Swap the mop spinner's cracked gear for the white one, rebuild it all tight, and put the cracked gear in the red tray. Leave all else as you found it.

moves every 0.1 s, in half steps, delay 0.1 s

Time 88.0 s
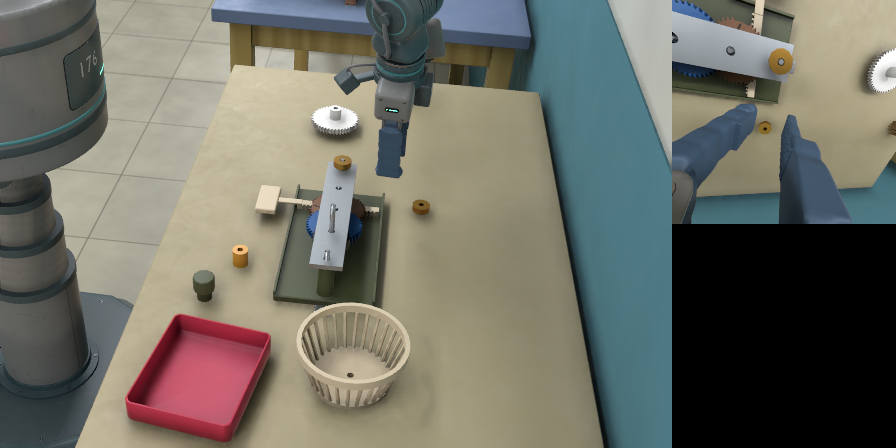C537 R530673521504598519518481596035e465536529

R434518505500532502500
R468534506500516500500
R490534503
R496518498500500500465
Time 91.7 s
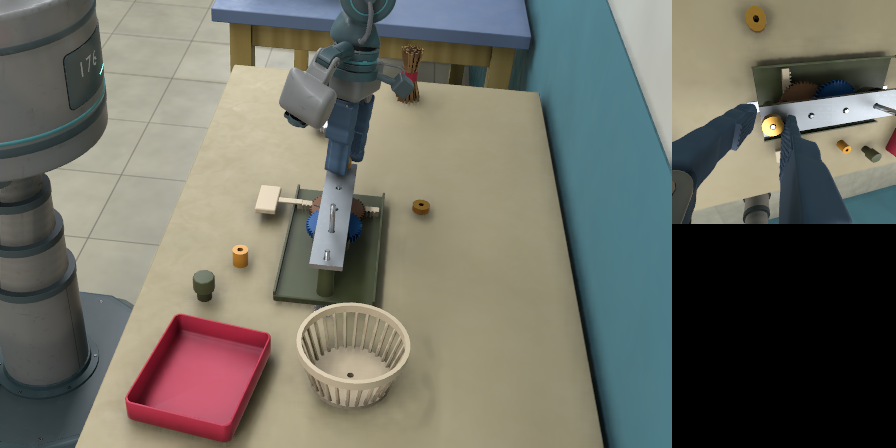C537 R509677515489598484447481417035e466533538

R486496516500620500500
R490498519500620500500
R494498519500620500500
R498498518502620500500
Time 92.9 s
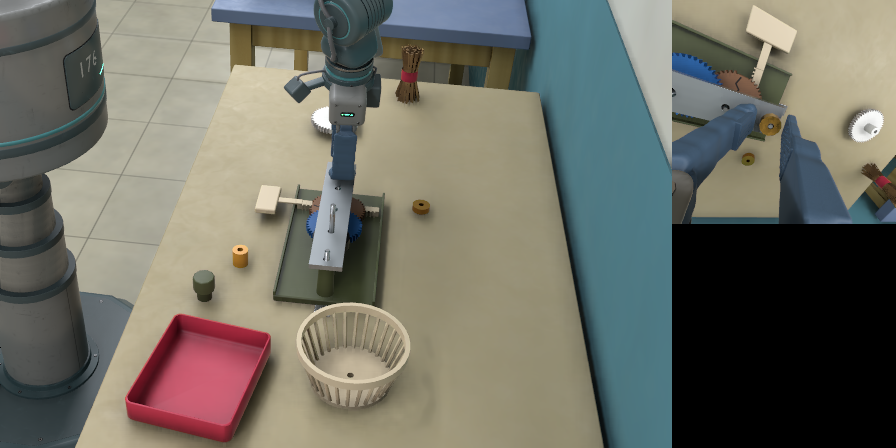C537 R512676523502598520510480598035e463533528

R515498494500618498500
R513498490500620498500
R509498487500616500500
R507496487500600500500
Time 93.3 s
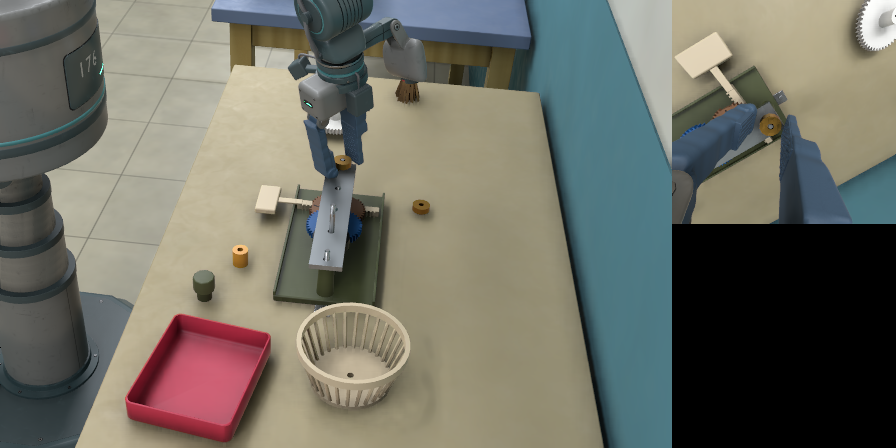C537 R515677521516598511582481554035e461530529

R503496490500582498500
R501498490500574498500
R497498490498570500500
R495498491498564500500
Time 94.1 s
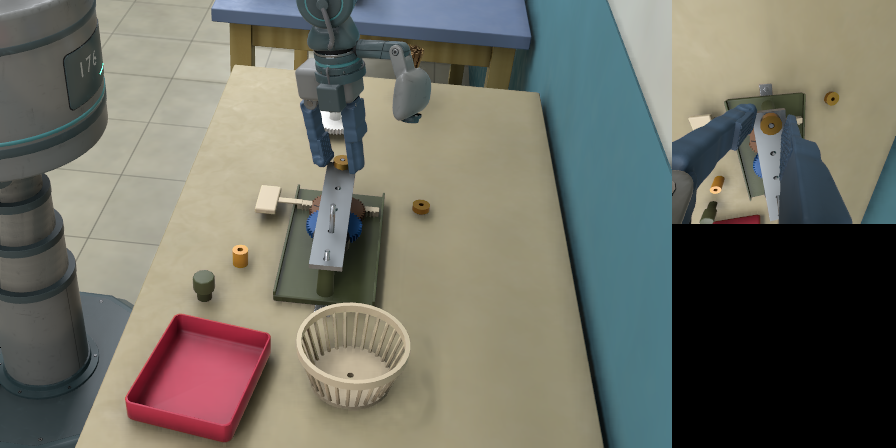C537 R515676516517598491586481454035e462528534

R491496493498570500500
R491498495500566500500
R488500499500558500500
R488502503500544500465
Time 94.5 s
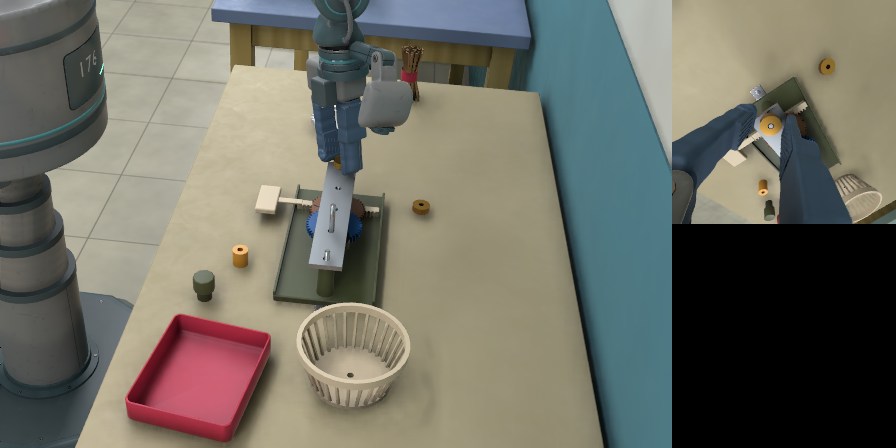C537 R514677515511598484554481418035e463529536

R494500503498522500500
hold
R498498502500500500500
hold
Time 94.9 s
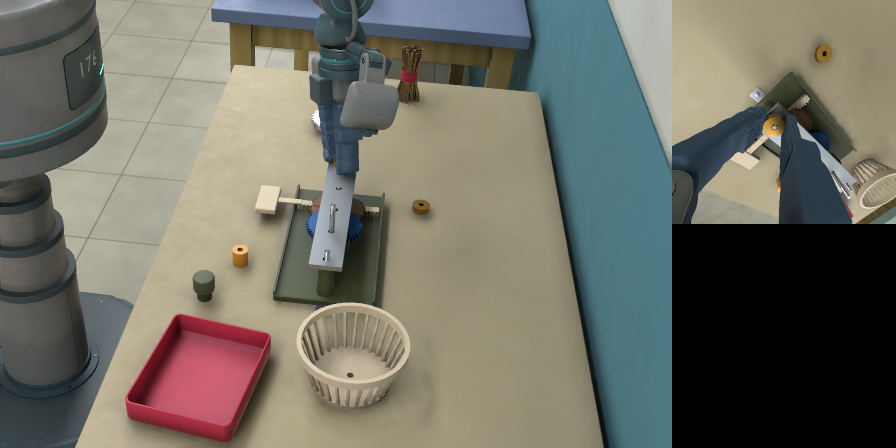C537 R513677515508598482542480411023e464529537

hold
hold
hold
R502498502500466500500
R505498506500432500500
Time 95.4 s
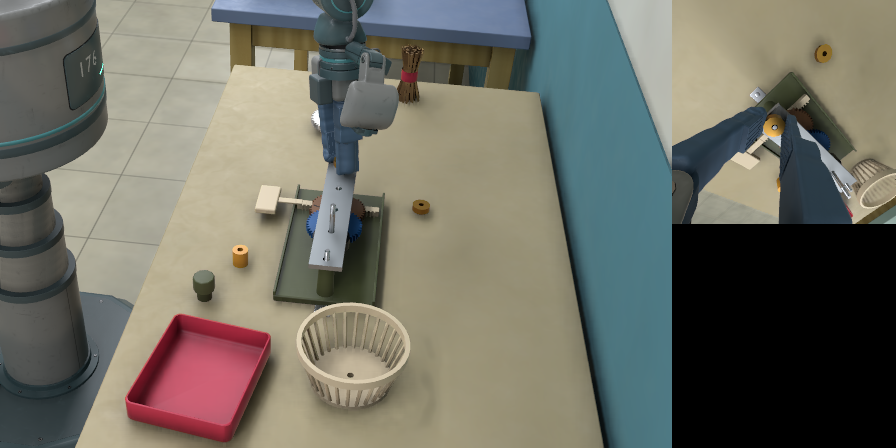C537 R513677515509598482544480413023e464529537

R507498507502420500500
R505498508500428500500
R503498508500436500500
R503498508500440500500
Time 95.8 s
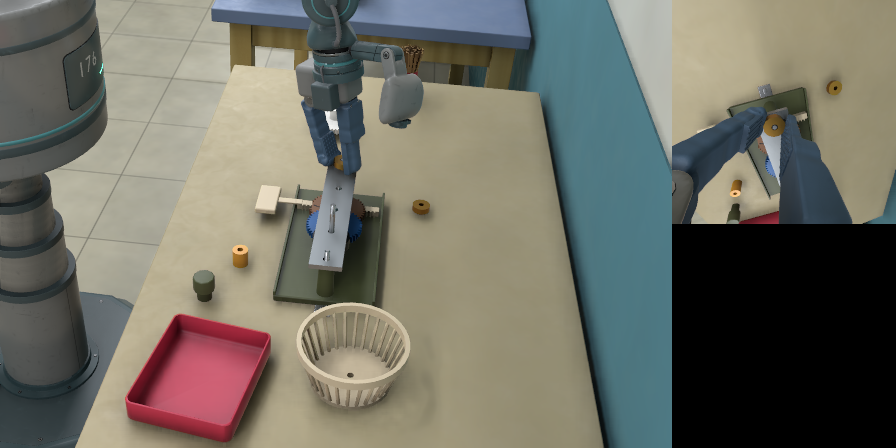C537 R514677516517598490583480448023e462528535

R501498508500442500500
R501498508500440500500
R499498510500440500500
R499498510500440500500
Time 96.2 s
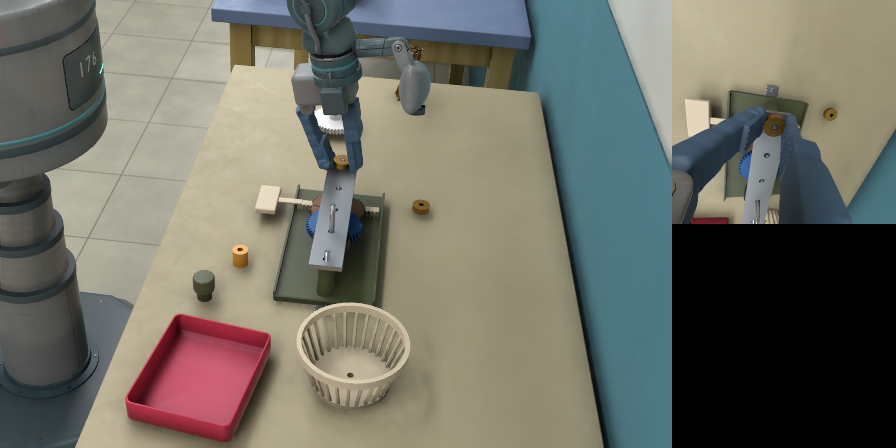C537 R515677518520598498597480488023e461528532

R499498510500436500500
R497498512500422500500
R493498513500408500500
R491498513500396500500
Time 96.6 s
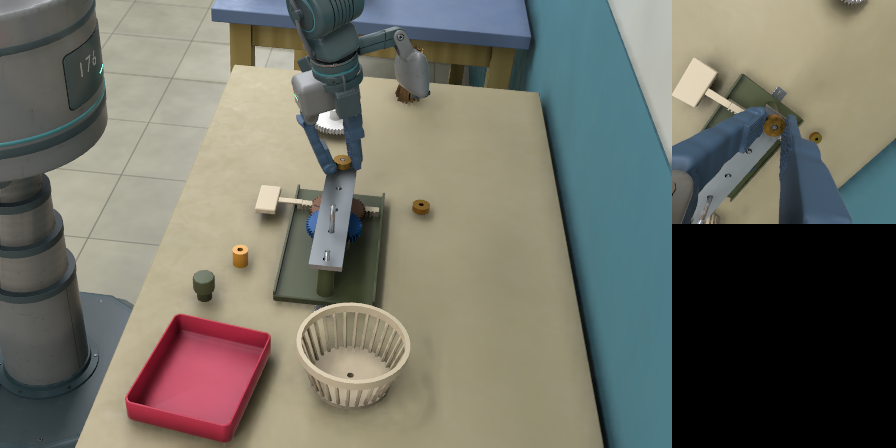C537 R515677519519598506593480530023e461529530

R489498513500386500500
R485498512500380500500
R483498508500378500500
R483498506500378500500
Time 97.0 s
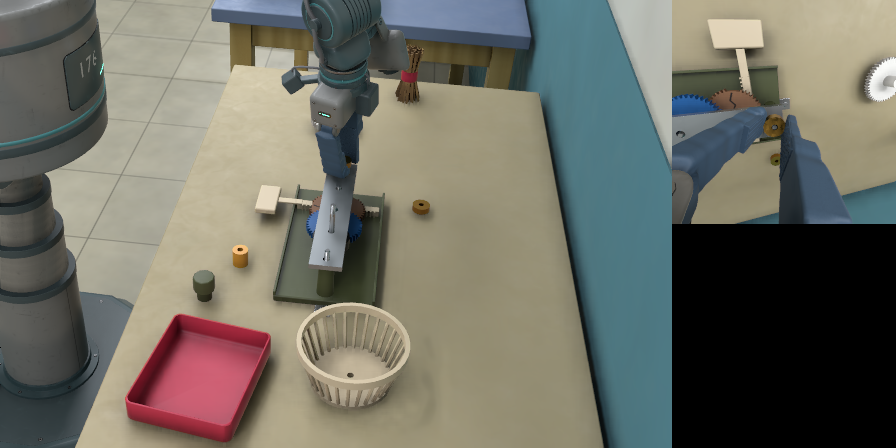C537 R513677521506598519532480593023e462532527

R482498502500380498500
R482498498500380498500
R483498496498380500500
R485498492498380500500
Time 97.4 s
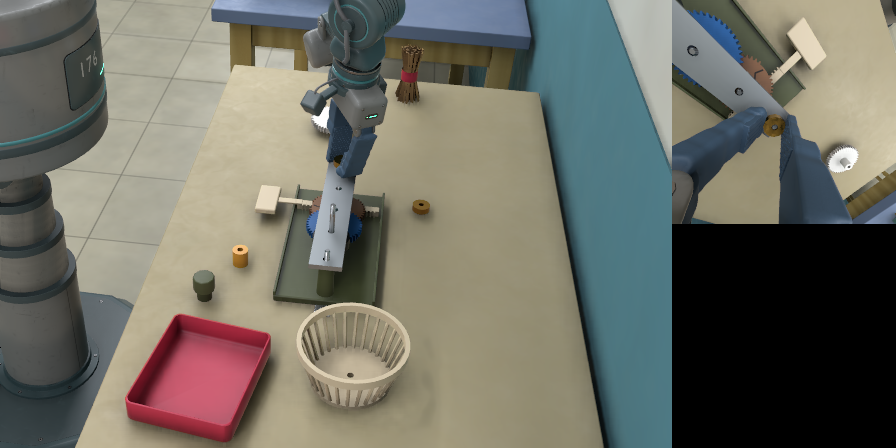C537 R510677521489598517447480583023e464535528

R487498489500380500500
R490498487500380500500
R492498487500380500500
R496498486500380498500
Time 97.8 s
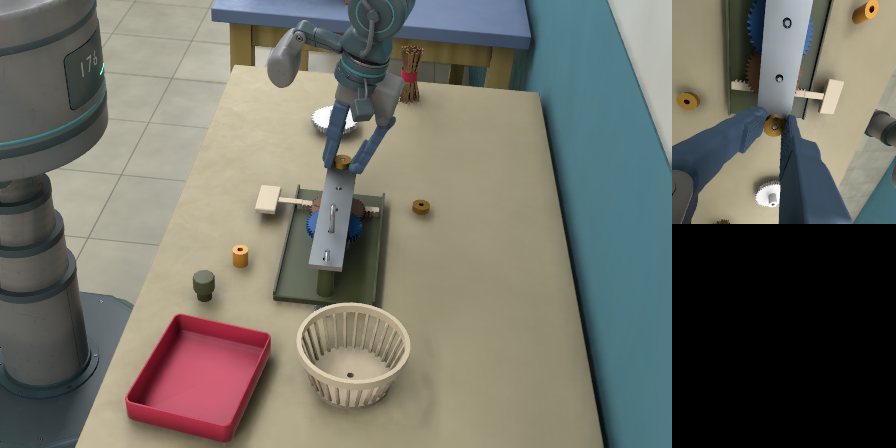C537 R508677519480598503403480511023e466536532

R500498486500380500500
R502498486500380500500
R507498487500380498500
R507498491500398500500
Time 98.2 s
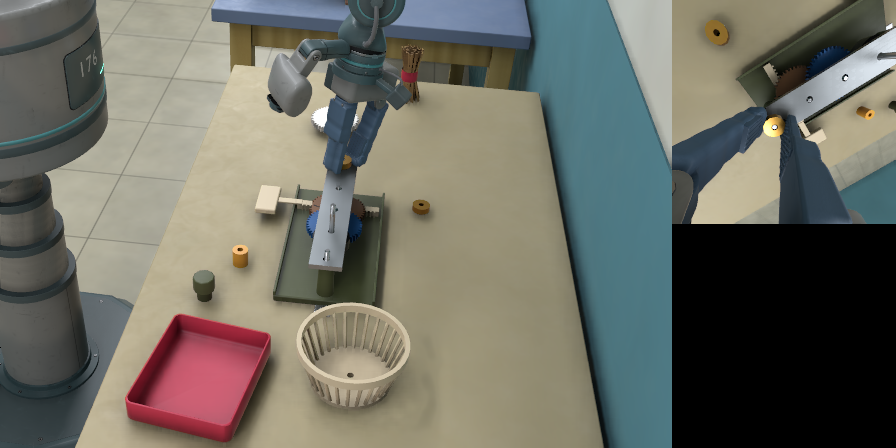C537 R509677516486598487430480432023e467534537

R506498495500430500511
R502498498500462500500
R500496500
R498496500500498500500
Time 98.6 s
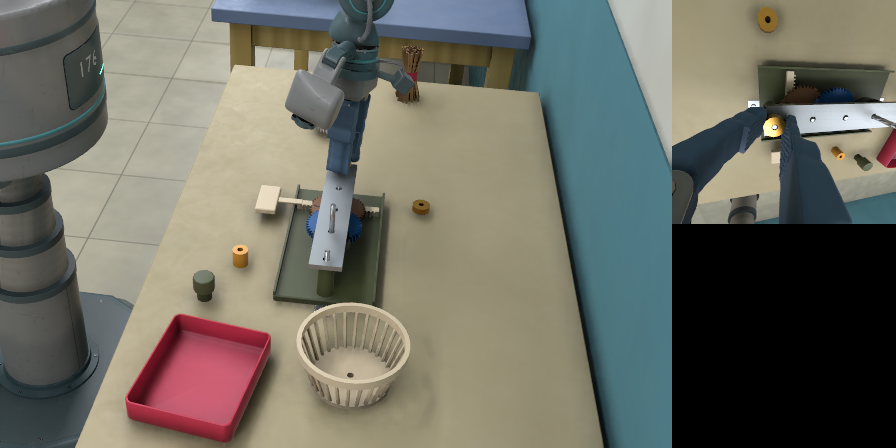C537 R510677515493598482467480408028e466532538

hold
hold
R490496501500550498500
R482496502500598498500
R483496506500620500500
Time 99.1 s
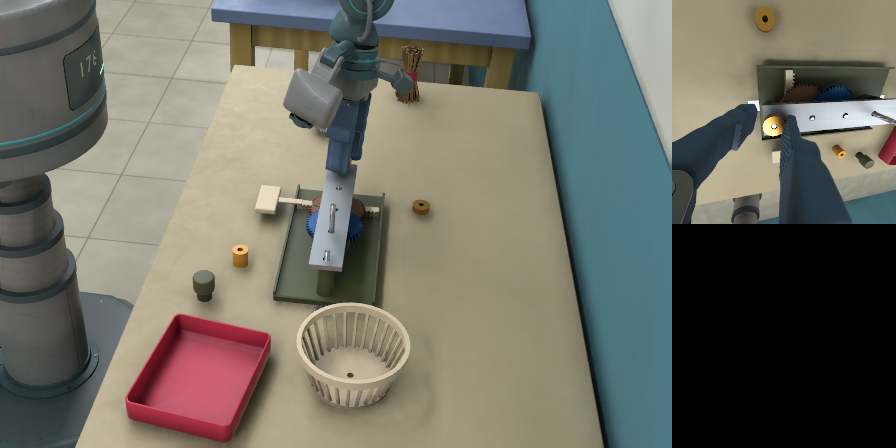C537 R509677515491598483455481413034e466532538

R485498514500620502500
R490498519500620500500
R494498521502620500500
R500496520502620500500
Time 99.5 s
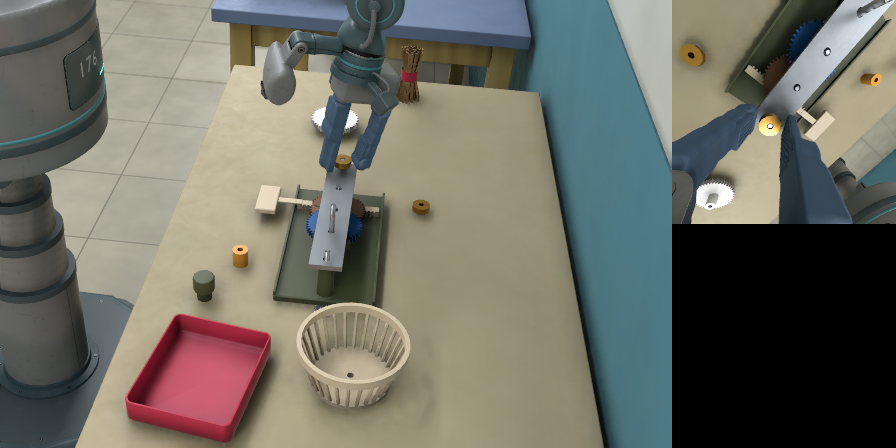C537 R507677517481598495404480480034e466535535

R504496518502620500500
R506498517500620500500
R510498517500618500500
R513498513502618498500
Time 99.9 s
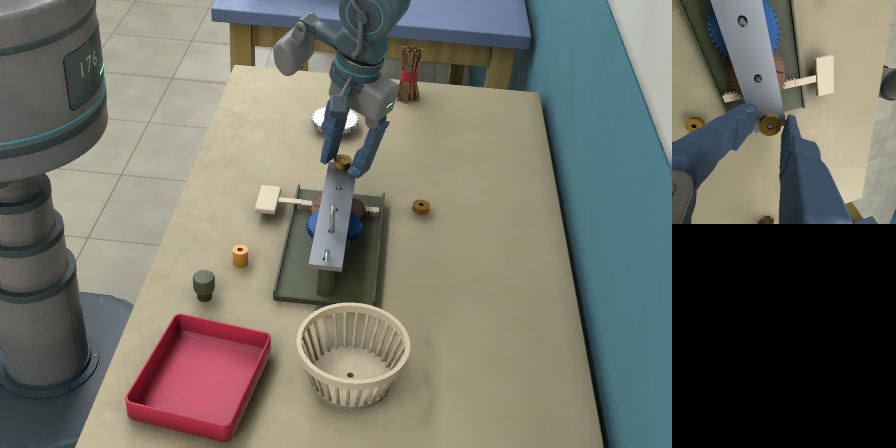C537 R508676521484598512424480562034e465535530

R515496508502620498500
R517496504502620500500
R518498502500618500500
R518498496500618498500
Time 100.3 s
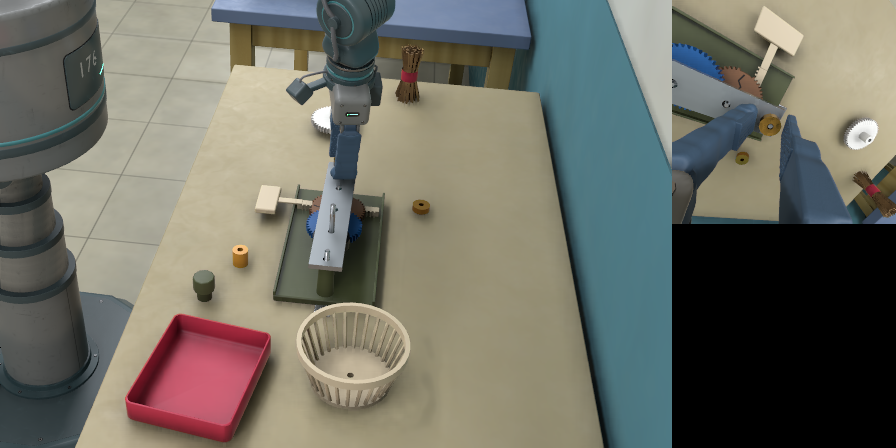C537 R511676523500598520501480598034e463533528

R515496494500618498500
R511496489500618500500
R509498489500614500500
R507498487500598498500
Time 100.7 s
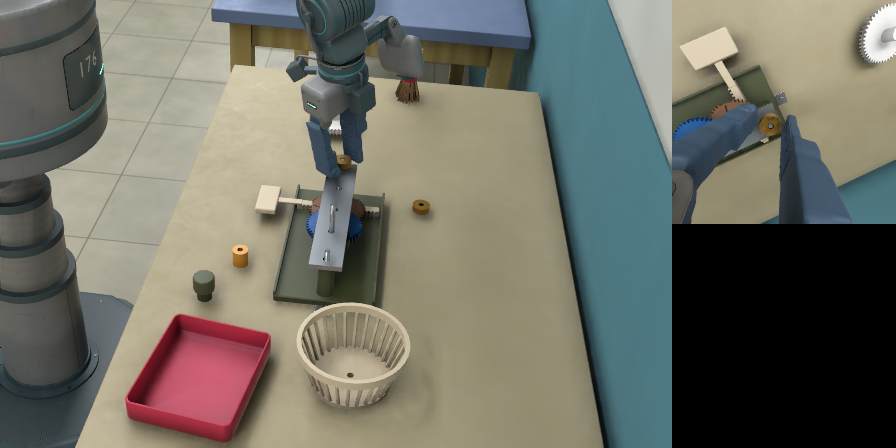C537 R515676521515598513576481562034e461530529

R503498490500580498500
R501496490500572500500
R497498492498568500500
R495498491498564500500
